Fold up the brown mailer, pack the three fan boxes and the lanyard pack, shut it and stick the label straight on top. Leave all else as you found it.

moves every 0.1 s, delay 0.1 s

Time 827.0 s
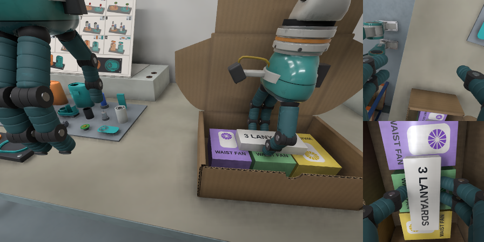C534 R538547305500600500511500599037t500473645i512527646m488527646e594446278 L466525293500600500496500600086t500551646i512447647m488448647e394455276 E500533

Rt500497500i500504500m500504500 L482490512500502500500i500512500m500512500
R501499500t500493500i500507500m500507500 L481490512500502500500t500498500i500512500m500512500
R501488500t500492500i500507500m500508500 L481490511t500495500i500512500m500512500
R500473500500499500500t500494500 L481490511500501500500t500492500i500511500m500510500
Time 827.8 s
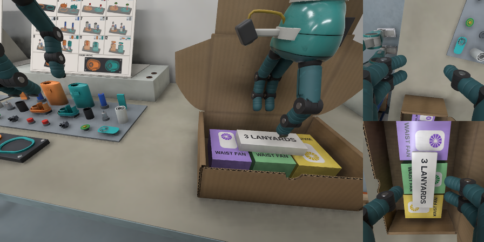C533 R538531304500600501500499600055t500464645i512535646m488536646e597438274 L450517303500600500501500600047t500534646i512470647m488470647e385451267 E500533

R497484498500460500500e503495496 L489494507t500498500i500502500m500502500
R497487497500459500500 Lt500488498i500507499m500507499
R498488497500459499500 L500500500t500502501i500495501m500495501
R498487497500459499500 Lt500502501m500495501
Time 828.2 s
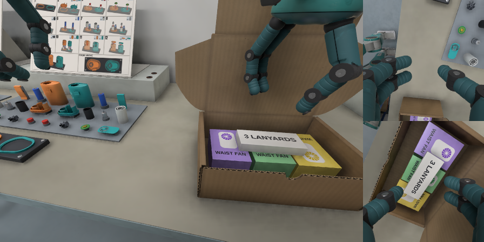C534 R537524303500600500447500585054t500464645i512535646m488536646e598436272 L445515306501600500502500600033t500527644i512477646m488477646e383450265 E500533

R498487497500459500500
R498487497500460500500e502497497
R497487497500460500500e501496498
R497487497500462500500e501497498
